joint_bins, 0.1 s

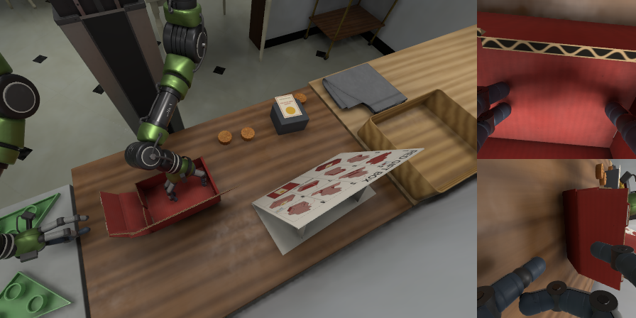R joints 35 7 69 18 -89 -128, 407 -288 68, -2 88 -47, -1 47 88, 12, tips 0 -19 146, 12 41 146, -12 -21 112. L joints -42 2 76 -35 -98 -41, 405 31 20, 21 -2 -98, -1 100 -2, 93, tips 0 57 145, 12 -53 145, -12 -53 147. Torso joints 760. Base. Camera 700 57 736, -41 23 -88, 43 90 3

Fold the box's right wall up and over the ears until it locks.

123 124 130 129 132 132 23 128 128 128 128 128 128 128 128 126 128 128 128 128 128 128 182 128 128 128 128 128 128 128 128 128 128 128 128 128
